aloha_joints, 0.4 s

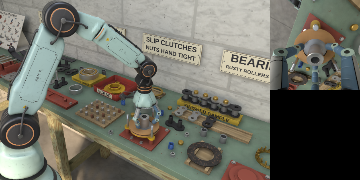R joints 31 14 109 7 48 -35, 371 -224 80, 0 -1 -100, 100 0 0, 67, tips 0 -42 147, 35 20 147, -36 21 147. Torso joints 160. Base. Camera -337 -685 707, 71 51 -49, 59 -81 0
[0.535, 0.237, 1.900, 0.129, 0.836, -0.617, 0.47, 0.000, -0.042, 0.147, 0.035, 0.020, 0.147, -0.036, 0.021, 0.147, 0.160, 0.000, 0.000, 0.000]

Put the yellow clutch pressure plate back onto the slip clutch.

[0.534, 0.164, 1.842, 0.116, 0.964, -0.605, 0.59, 0.000, -0.049, 0.147, 0.043, 0.025, 0.147, -0.043, 0.025, 0.146, 0.160, 0.000, 0.000, 0.000]
